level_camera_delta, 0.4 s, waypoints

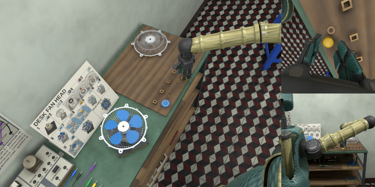R 134 1136 806, 1 100 0, -33 0 94, 42. Base. Camera 1201, -9 85 52, 99 11 0

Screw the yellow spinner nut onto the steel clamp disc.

R499531500501500500500 B500500500
